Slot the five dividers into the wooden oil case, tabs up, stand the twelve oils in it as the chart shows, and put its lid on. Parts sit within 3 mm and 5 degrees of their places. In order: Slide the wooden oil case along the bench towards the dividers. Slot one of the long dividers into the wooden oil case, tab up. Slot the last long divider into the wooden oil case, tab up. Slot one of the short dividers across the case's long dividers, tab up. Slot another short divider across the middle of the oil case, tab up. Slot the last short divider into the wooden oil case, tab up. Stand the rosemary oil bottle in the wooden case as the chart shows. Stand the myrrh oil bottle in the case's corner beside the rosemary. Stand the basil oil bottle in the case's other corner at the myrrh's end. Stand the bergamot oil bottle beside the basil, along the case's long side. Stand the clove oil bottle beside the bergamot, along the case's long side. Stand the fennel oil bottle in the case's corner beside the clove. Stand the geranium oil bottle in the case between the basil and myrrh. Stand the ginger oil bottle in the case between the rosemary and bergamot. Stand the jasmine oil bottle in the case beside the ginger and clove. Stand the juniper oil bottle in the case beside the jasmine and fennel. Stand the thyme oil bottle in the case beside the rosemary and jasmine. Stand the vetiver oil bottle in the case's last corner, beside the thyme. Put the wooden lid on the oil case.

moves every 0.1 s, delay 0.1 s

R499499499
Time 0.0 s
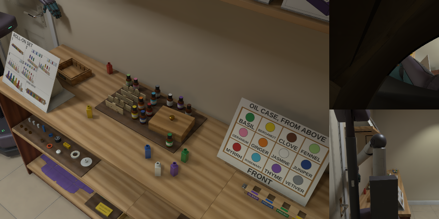C542 R334740732500600500589500455096t515488623i521606624m504606625r487607622l472604602e231645729

hold
Ri501500500r500489501l500498501
Ri502500500m501500500r500458494l502476507
Ri502500500m502500500r502437467l506446496
Rm502500500r503450448l507439468
Rl505462455
Rl501489465
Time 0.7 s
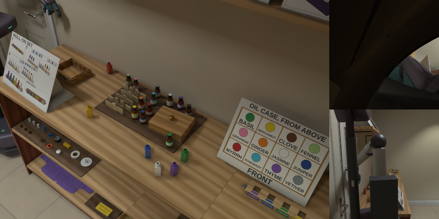C542 R334740732500600500589500455096t515488623i523606624m506606625r490540580l478541586e231645729

Rl500500486
Rt500501500i500499500m500499500r500501495l500501494
R501502493500501500500t500512501i500485501m500488500
R504506482500502500500
R510511466500504500500t500514501i501487500m500488500r500500499
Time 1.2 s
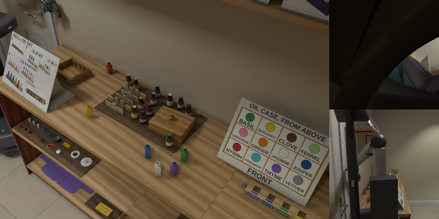C542 R334740731500600500589500455088t515495624i523596626m506599625r490540567l478539560e232645729

R515516451500506499500t500512500i501489500m500488500
R518519441500508499500t500513500i500488500m500488500
R520520435500509499500t500513500i500488500m500488500
R520521433500509500500t500512500i500488500m500488500
R520521432500509500500t500510500i500495500m500488500
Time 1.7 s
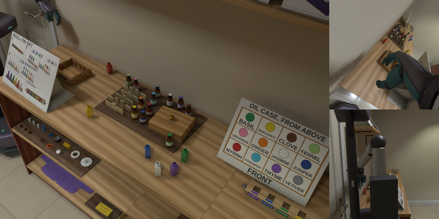C542 R341747710500600500584500446050t515514624i524577625m506581625r490540566l478539560e243647722

R520521433500508500500t500508500i500495500m500495500
R520522433500508499500t500502500i500497500m500495500
R520524435500508499500t500503500i500497500
R519529437499508499500t501508498i499496499m500494498r500500499l500501499
R516535447499507500500t500502500i500499500m500499500r499500500
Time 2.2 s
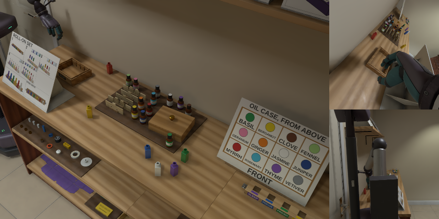C542 R350756683500600501578501437032t515523624i524570625m506570625r490540566l478539560e258653711

R511540460499506500500r499500500
R507538476r500500501l501500501e530519488
R503531488r501500500e523514494
R500520495e515509498
R499511499500500499500
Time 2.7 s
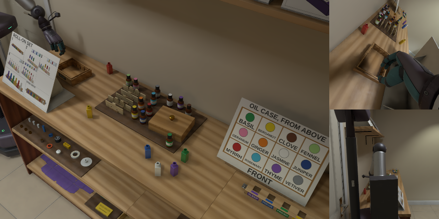C542 R354771670500600500574500432029t515525624i524569625m506569625r490540566l479539560e269660706

R499506500
hold
R499501500
hold
hold
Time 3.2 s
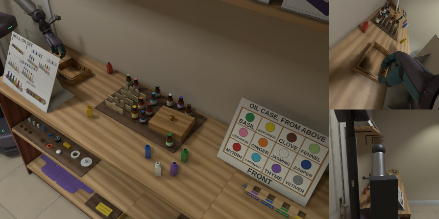C542 R354773670500600500574500432030t515525624i524569625m506569625r491540566l479539560e270661706

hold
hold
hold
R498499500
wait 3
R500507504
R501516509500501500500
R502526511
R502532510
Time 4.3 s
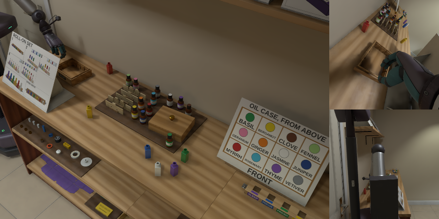C542 R354776671500600500573500432030t515525624i524569625m506569625r491540566l479539560e274662708

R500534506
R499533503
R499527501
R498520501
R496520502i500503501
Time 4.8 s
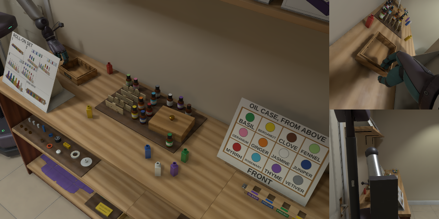C542 R355786673502600500573498432028t515525624i523566624m506570625r491540566l479539560e284667717

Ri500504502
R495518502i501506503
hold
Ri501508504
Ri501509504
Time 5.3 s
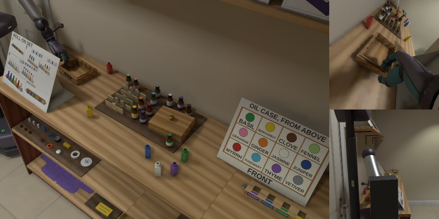C542 R356787673504600499573497431028t515525625i523565623m506570625r491540566l479539560e285668720

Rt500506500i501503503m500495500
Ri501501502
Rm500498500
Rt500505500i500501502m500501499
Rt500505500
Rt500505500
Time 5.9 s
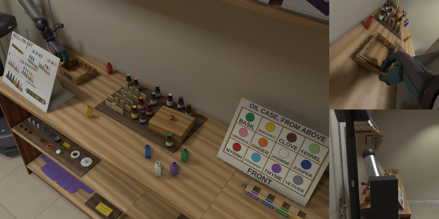C542 R356787672504600499573497431018t515533625i523563623m506568625r491540566l479539560e285668720

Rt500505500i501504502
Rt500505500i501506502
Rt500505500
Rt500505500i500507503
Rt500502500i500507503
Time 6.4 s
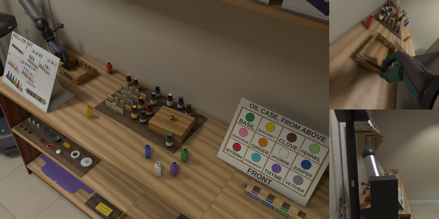C542 R356787673503600499573497431011t516540625i523564622m506568625r491540566l479539560e285668720

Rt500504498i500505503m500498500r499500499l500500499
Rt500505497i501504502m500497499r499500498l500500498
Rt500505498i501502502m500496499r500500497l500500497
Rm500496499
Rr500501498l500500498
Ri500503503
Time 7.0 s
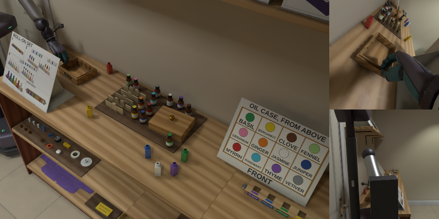C542 R356787672503600499573497431004t516547622i523564622m506567625r490540563l479540557e285668720

hold
hold
hold
hold
hold
hold
hold
hold
hold
Rr500500499
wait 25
R497520501
R503525497502499505500
R510528492502499506500
R516527487
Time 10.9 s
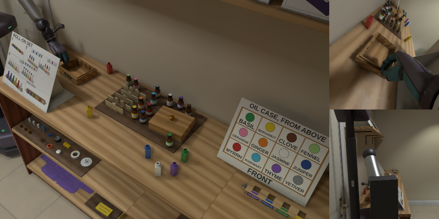C542 R357789672502600499573498432004t514547622i523566624m506565624r490541562l478540556e285669714

R523523480502499504500
R528523475t503505499i500499500m500499500l500500499
R503503497500500500500t505513497i500498500m500499500r500500499l500501499 B500500500
R498503500500500500500t508523495m500498500
Rt508529493i500498499m500498499r500501498l501501499
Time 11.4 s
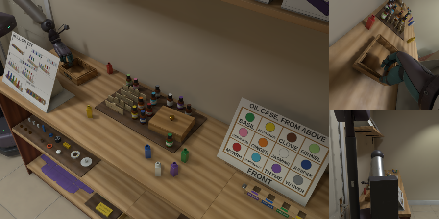C542 R361788670497600501574503433018t510532626i523565625m506563624r490541561l478540555e283671704

Ri500498499m500498499l501500499
Rt507522493m500498499l500500499
Rt505515495i500499500r500500499l500500499
Rt504513495i500498499m500498499r500500498l500500499
R500500500t502506498i500499500m500499500r500500499
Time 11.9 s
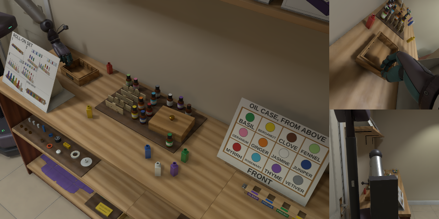C542 R362788670498600501574502433003t513544623i523563624m506562623r490542559l478541554e284671705

R498500501t500499500i500501500m500499500r500500501l500500501
R499499505500501499500t500497500i500504500m500502500l500500501
R503500511500502498500t500495500i500506500m500505500
R505504514499502497500t500483501i500509501m500510501r500500502l500500501
R506510513t502479501i500506501m500512501l500500502
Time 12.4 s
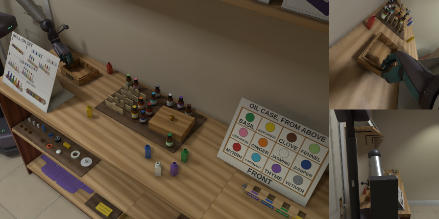C542 R363789672500600500573500432015t513538623i523569624m506567623r490542560l478541554e285671709

R504514508t502485501i500501501m500509501r500500503
R502514503500501499500t502494501m500501501l500500502
R500510501m500496501r500500502
R499505500r500500502l500500502
hold
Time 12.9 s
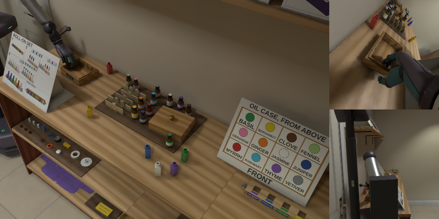C542 R364793675501600500572499431032t515523624i523570625m506571625r490541564l478540557e290674715

R498501500
Rr500499501l501499501
Rr500499502l501499501
Rt500505500i501497500m500495500l501499501
hold
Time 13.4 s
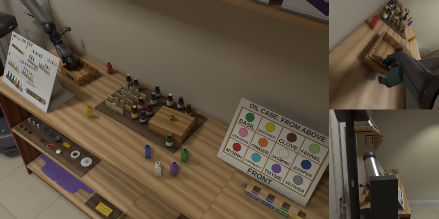C542 R364794675501600500572499431031t515524624i523570625m506570625r490540566l479539559e290674716

Rt500505500i500500501m501500500
Rt500505500i500502501m500501500
Rt500504500i500502500
Rt500504500
Rt500504500
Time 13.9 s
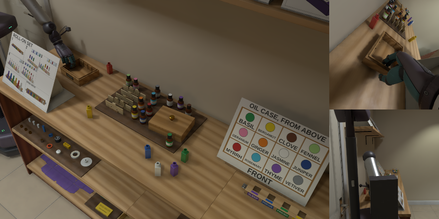C542 R364794675501600500572499431024t515532624i524571625m506570626r490540566l479539559e290674716

Rt500504500
Rt500504500
Rt500504500
Rt500504500
Rt500504500
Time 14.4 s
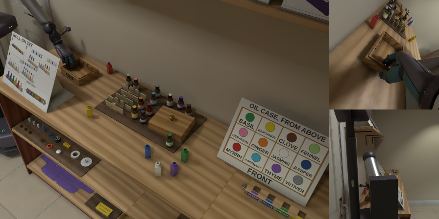C542 R364794675501600500572499431018t515538625i524571625m506570626r490540566l479539559e290674716

Rt500504500
Rm500499500
Rt500504498i499497500m500496499r500500499
Rt501511495i499493499m500492498r500500497l500500498
Rt502518492i499490498m500489496
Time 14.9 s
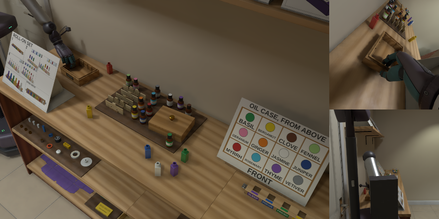C542 R364794675501600500572499431011t515543623i523569625m506569626r490540565l479539559e290674716

Rt502518492i499490498m499489496r500500497l501500497
Rt502518492m499489496r500500497
Ri499490497l501501498
Rm500489496r500500497l500500498
R498497500l500500498
R497495500500500501500r500500497l500500498
R499494499
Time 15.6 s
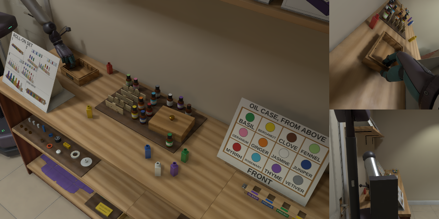C542 R364794675501600500572499431009t515544623i524568625m506568625r491540560l479540554e290674715

R500495497i499491498r499501498l500501498
R503496495
R505497494
R504498495r500501499l500501499
hold
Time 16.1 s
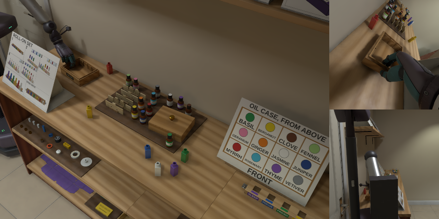C542 R365792673500600500572500431009t515544623i524567625m507568625r490541557l479541552e289674711

R500498499
Rr500501499
hold
hold
R505499494
R512499487
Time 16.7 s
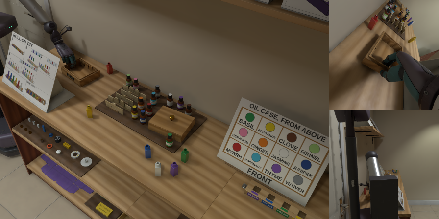C542 R366792673500600500572500431009t515544623i524567625m507568625r490542556l478542551e289674710

R518499481
R521498479
R522498478e502518469
R522498478e502519470
R522499477e504521472
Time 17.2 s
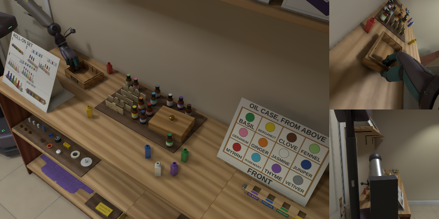C542 R374792665500600500572500431009t515544623i524567625m507568625r490542556l478542551e289680699

R523498477
R523498477
R523498478
R523499478
R523499478
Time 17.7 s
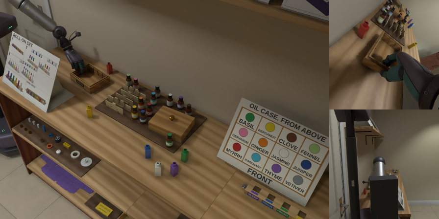C542 R384792655500600500572500431009t515544623i524567625m507568625r490542556l478542551e291689691

R523498478
R521499478
R517501482
R512503488
R506503493
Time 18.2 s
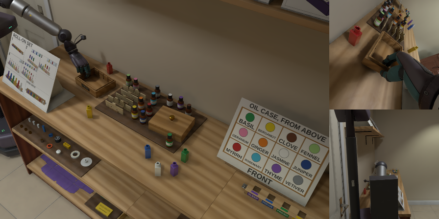C542 R392793647500600500572500431009t515544623i524567625m507568625r490542556l478542551e294699686

hold
hold
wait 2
Rt501509497i499495499m500494498
R499498500t500501500i500500501m500499500
R499497500t500498500i500502500m500502500
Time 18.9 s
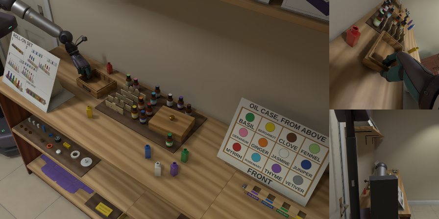C542 R393793646500600500572500431011t515542624i524568626m507568625r490542556l478542551e294700685

R499495500t500497500i500504500m500504500
R499485500t500485499i500509499m500509499r500499502l500499501
R498475501t500480500i500506500m500506500r500497503l500499504
R495460503t500485500i500501500m499500500r500499506l500499503
R489449506501499500500t500494500i500495500m500495500r500499504l501499505
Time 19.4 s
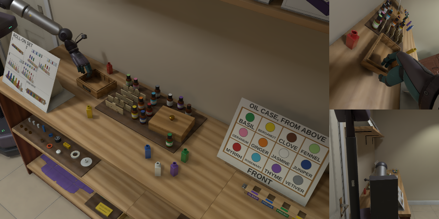C542 R392787647501600500572499431036t515524624i524575625m506575625r490540560l478540554e293696686

R480442510501497500500t500499500r500500503e472459499
R470441515501495500500r500500502l501499504e464452500
R462443520500494500500m500499500r500500502l500500502e458449503
R457446523500493500500r500500502l500500502
R454449525500493501500r500500502l500500501
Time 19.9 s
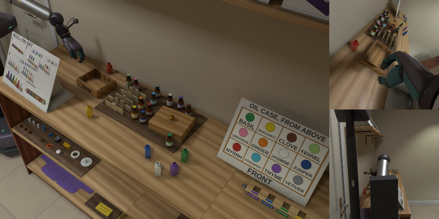C542 R381764653501600500576499435033t515523624i524570625m507570625r490540564l479539559e278677687

R453450526500492501500r500500502
R453451527500492501500
R452451527501492501500
R452451526501493501500
R452451526501493501500
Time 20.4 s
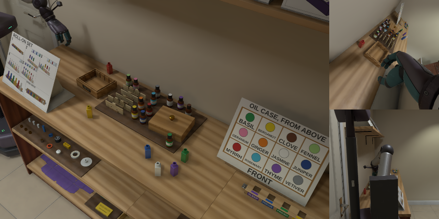C542 R363744664501600500583499444032t515523624i524570625m507570625r490540566l479539560e257659694

R453451526501493500500
R454452526500492500500e447476528
R457456524500493500500
R462461521501494501500
R471470516501495501500
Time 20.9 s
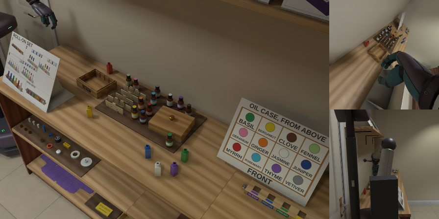C542 R345725674501600500588499452032t515523624i524570625m507570625r490540566l479539560e237649707

R480479511
R488488506
R494494503
hold
hold
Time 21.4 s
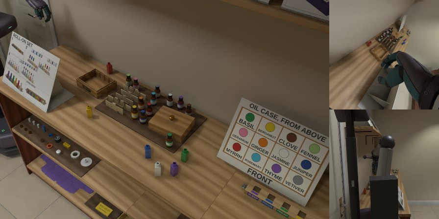C542 R340720677500600500589500454032t515523624i524570625m507570625r490540566l479539560e232647713

hold
B499499501
B498495506
B495489513
B493483520
B490477526
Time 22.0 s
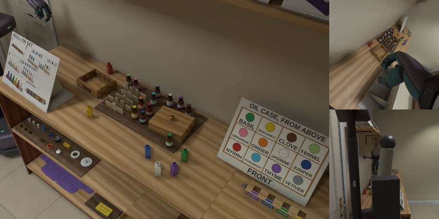C542 R339720679500600501591500458032t515523624i524570625m507570625r490540566l479539560e230647711

B488472532
B486467538
B484462544
B483456550
B481452555
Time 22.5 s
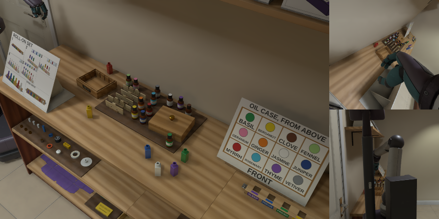C542 R332720684500600500596500472032t515523624i524570625m507570625r490540566l479539560e219647699

B480448560
B479444564
B478441568
B476438571
B475435574
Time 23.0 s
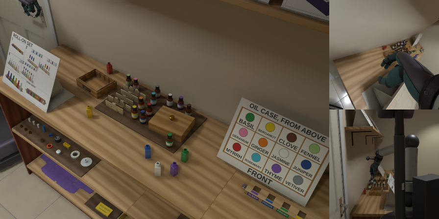C542 R319720691500600500600500496032t515523624i524570625m507570625r490540566l479539560e205647678

B475433576
B475432578
B475431579
B474430579
B474430579
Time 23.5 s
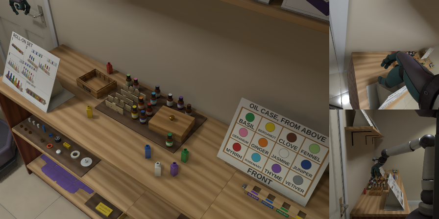C542 R301720694500600500597500525032t515523624i524570625m507570625r490540566l479539560e196647650

B475431579
B475432578
B475434576
B476436573
B477438570
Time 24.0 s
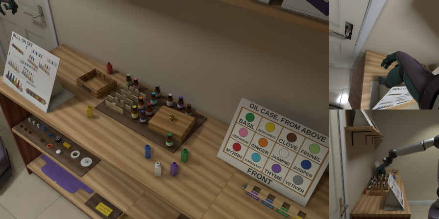C542 R284720692500600500586500551032t515523624i524570625m507570625r490540566l479539560e196647620

B478441567
B479445564
B480449559
B481453554
B483458549
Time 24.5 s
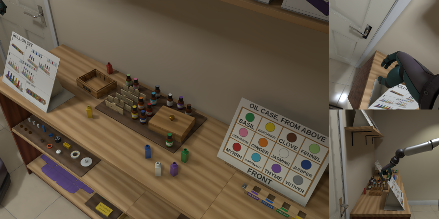C542 R271720687500600500572500570032t515523624i524570625m507570625r490540566l479539560e202647597

B485463543
B487468537
B488473531
B491478525
B493484519
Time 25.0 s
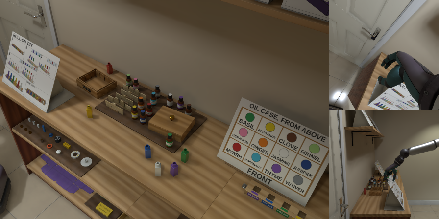C542 R264720683499600500562500578032t515523624i524570625m507570625r490540566l479539560e208647584

B496490512
hold
hold
hold
hold
